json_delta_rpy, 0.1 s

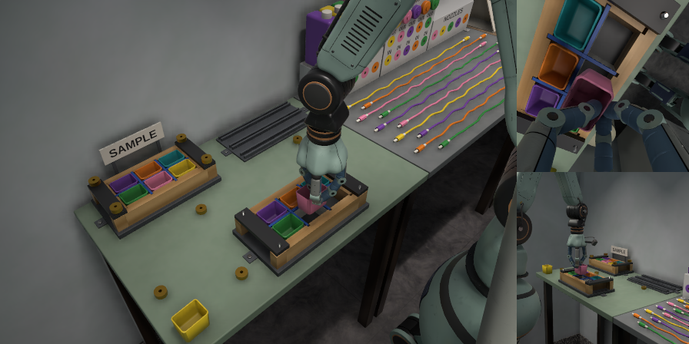R 295 80 894, 0 0 -100, -100 2 0, 0, tips 0 -9 147, 5 4 146, -6 4 146. Base. Camera -93 534 1496, 59 -46 -67, -65 -76 -5

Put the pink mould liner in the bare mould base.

{"arm": {"position": {"x": 0.4, "y": 0.1, "z": -1.0}}}
